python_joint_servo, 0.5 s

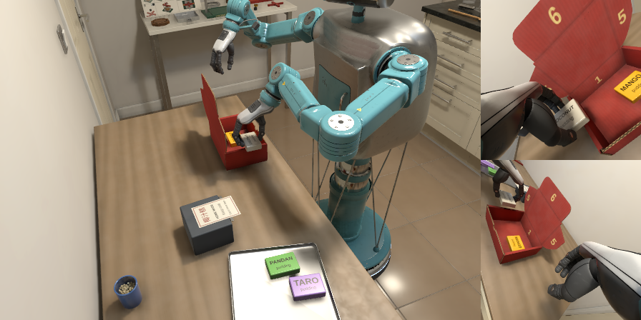R joints 47 60 -9 129 76 -96 21, 430 -291 201, -1 0 -100, 90 43 0, 27, tips 15 26 125, 21 68 126, 4 68 125. L joints 89 29 -83 124 47 -97 87, 466 70 117, 1 1 -100, -100 2 -1, 45, tips 15 -16 125, 21 -75 125, 4 -76 125. Torso joints 282. Base. Camera 763 948 769, -22 -75 -62, -94 33 -6
right.servo_j([0.813, 1.054, -0.154, 2.256, 1.322, -1.671, 0.359])
right.gripper.move(0.027)
right.move_thumb(0.015, 0.026, 0.125)
right.move_index(0.021, 0.068, 0.126)
right.move_middle(0.004, 0.068, 0.125)
left.servo_j([1.558, 0.513, -1.441, 2.156, 0.817, -1.697, 1.524])
left.gripper.move(0.045)
left.move_thumb(0.015, -0.016, 0.125)
left.move_index(0.021, -0.075, 0.125)
left.move_middle(0.004, -0.076, 0.125)
torso.move(0.282)
base.move(0.000, 0.000, 0.000)

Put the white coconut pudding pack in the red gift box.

right.servo_j([0.814, 1.053, -0.155, 2.258, 1.322, -1.671, 0.361])
right.move_index(0.021, 0.068, 0.125)
right.move_middle(0.004, 0.067, 0.125)
left.servo_j([1.553, 0.236, -1.484, 1.948, 0.773, -1.730, 1.592])
left.gripper.move(0.030)
left.move_thumb(0.015, -0.026, 0.123)
left.move_index(0.021, -0.069, 0.124)
left.move_middle(0.004, -0.073, 0.124)
